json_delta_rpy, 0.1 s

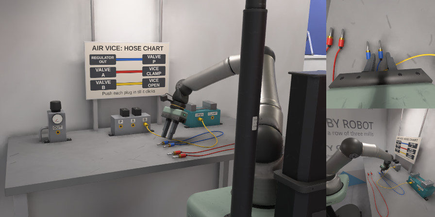R 549 72 37, -13 41 -90, 96 29 0, 29. Base. Camera -667 639 438, 89 -40 -20, -41 -91 2

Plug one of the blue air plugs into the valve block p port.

{"arm": {"position": {"x": -1.0, "y": 1.8, "z": -5.0}}}
